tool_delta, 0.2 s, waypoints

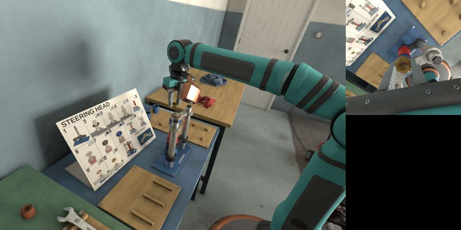R 45 362 689, 0 100 1, 86 0 52, 31. Camera 642, 6 52 85, 99 -11 0

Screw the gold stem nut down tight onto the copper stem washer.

R470496501500499482469
